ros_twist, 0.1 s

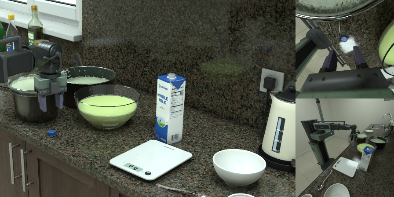R 622 100 106, 0 0 -100, 96 -26 0, 46. Camera -286 -1144 689, 70 63 -34, 67 -74 3

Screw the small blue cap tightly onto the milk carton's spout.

twist: {linear: {x: 0.000, y: 0.000, z: -0.091}, angular: {x: 0.00, y: 0.00, z: 0.00}}
gripper: {position: 0.046}
